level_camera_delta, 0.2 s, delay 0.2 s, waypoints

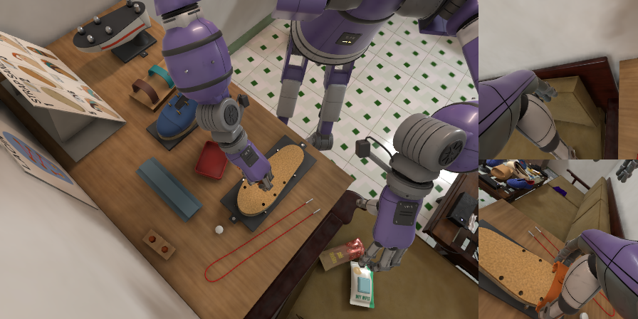R 67 691 248, -1 100 2, 75 2 -66, 70, tips 15 1 125, 23 86 126, 6 86 126, -10 42 56. L 272 555 80, 0 100 0, 8 0 100, 96, tips 15 12 123, 21 -106 124, 4 -106 125, -13 -107 122. Base. Camera 814, 4 92 38, 100 -5 0

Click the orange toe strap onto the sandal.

R518545463498503499486t501517501i499492500m500491499r500499500 L500500500500500500500 B500500500
